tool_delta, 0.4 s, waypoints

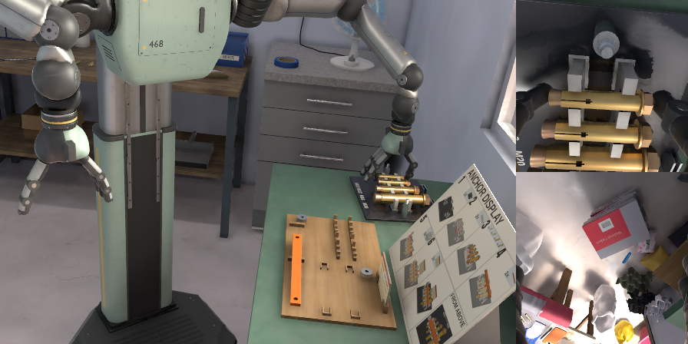R -317 540 936, 0 100 0, 82 0 57, 126, tips 0 -75 145, 23 74 147, 0 74 147, -23 74 147. L 469 742 1553, 1 100 -1, 100 -1 4, 79, tips 0 49 145, 23 -82 144, 0 -47 147, -23 -82 144. Camera 788, 4 44 90, 100 -8 0

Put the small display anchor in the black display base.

R500500500 L501499497500500500507t500505500i500501500m500497500r500500500
